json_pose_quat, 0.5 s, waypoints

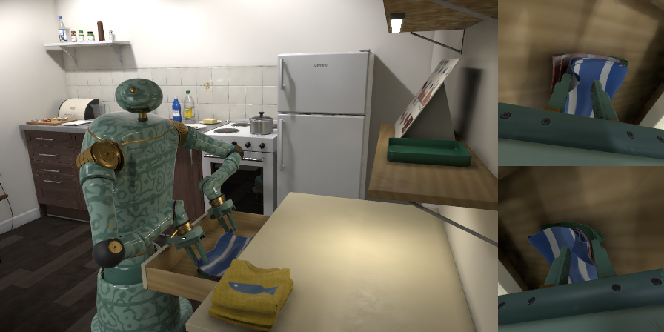R 397 -111 700, 45 1 -90, -90 0 -45, 32. L 400 165 701, 45 -1 -89, 89 -1 45, 32. Base. Camera 992 -1148 1392, -34 90 -27, 94 35 -2
{"right": {"position": [0.397, -0.111, 0.700], "rotation": [0.164, -0.689, 0.688, -0.160], "gripper": 0.032}, "left": {"position": [0.400, 0.165, 0.701], "rotation": [0.164, 0.693, 0.683, 0.162], "gripper": 0.032}, "base": [0.000, 0.000, 0.000]}

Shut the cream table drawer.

{"right": {"position": [0.365, -0.111, 0.711], "rotation": [0.086, -0.703, 0.701, -0.084], "gripper": 0.036}, "left": {"position": [0.369, 0.165, 0.711], "rotation": [0.086, 0.705, 0.699, 0.085], "gripper": 0.036}}
